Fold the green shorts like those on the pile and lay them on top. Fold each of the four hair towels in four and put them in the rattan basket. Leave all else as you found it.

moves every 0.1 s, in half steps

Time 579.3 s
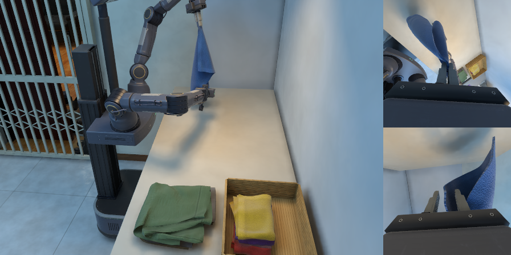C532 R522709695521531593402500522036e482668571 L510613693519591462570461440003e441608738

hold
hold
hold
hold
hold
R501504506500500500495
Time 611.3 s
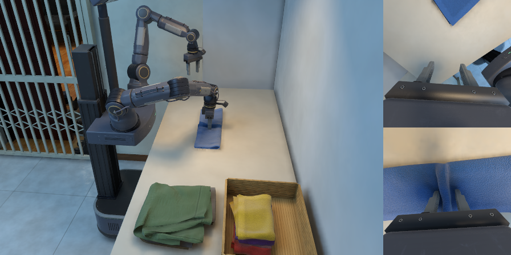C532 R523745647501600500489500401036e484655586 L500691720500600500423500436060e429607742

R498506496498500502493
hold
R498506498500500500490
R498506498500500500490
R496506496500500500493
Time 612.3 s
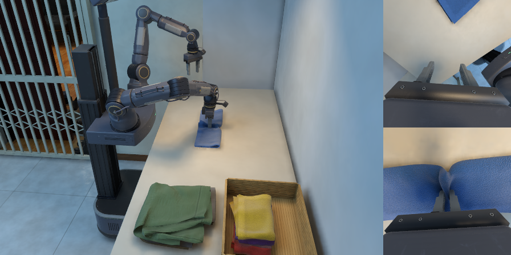C532 R523745647501600500489500401011e484655586 L500691720500600500423500436060e429607742

R498506498500500502495
R498506498500500500495
R496506498500500500495
hold
hold
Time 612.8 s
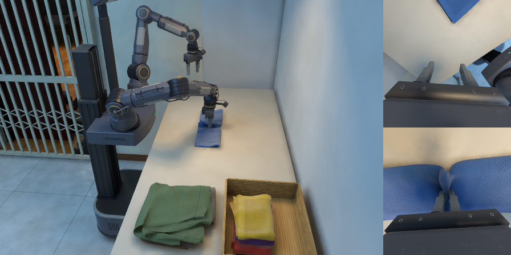C532 R523745647501600500489500401010e484655586 L500691720500600500423500436060e429607742

R498484498
R498462498
R498446498
R496442498500498500500e489476495
R496438498e489476495
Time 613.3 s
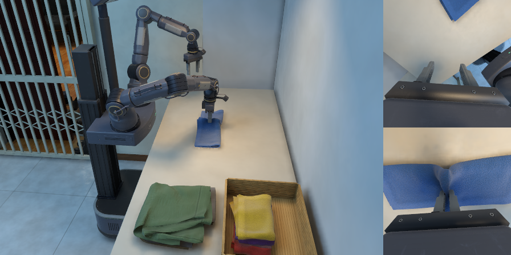C532 R523734647500600500489500401009e482650585 L500691720500600500423500436060e429607742

R498442498e490478497
R500442500e488476501
R498442500e488476501
R498440500e488476501
R498442500500498500500e490478501
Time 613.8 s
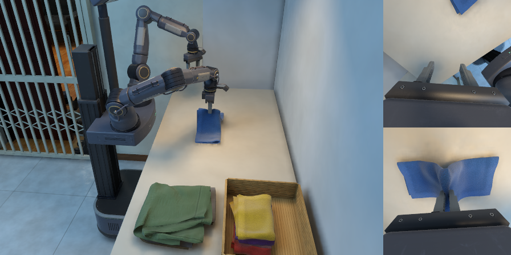C532 R523719647500600500489500401009e478644584 L500691720500600500423500436060e428607742

R502440500498498498500e488478503
R504434500
R504432500500500496500
R506432499
R506432499500500496500
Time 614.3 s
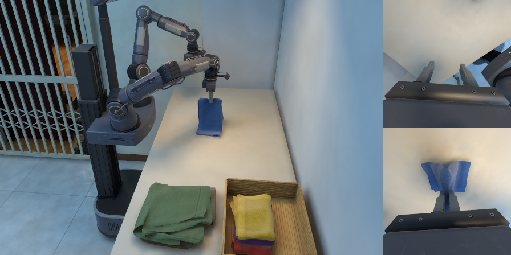C532 R525703647502600500490500400009e475637586 L500691720500600500423500436060e429607742

R506434499500500496500
R504432500500500496500e489482507
R508436499500500496500e493488509
R524450501499500494500e502496518
R541466504499500492500
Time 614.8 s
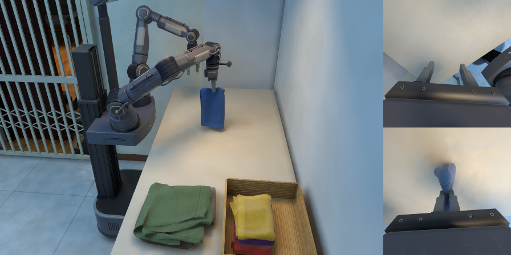C532 R529687647507600500490500400009e472633588 L500691720500600500423500436060e429607742

R549476505499500492500
R551476504499500492500
R551474504499500492500
R551476504499500490500
R559484504503500488500
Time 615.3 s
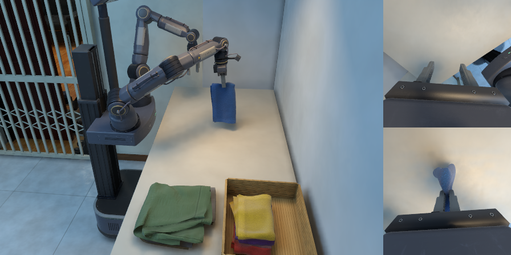C532 R543682649513599499490500400009e476635598 L500691720500600500423500436060e429607742

R563494505507500487500
R569498504509502487500
R569498506509502487500
R567498507509500487500
R567498507509500487500
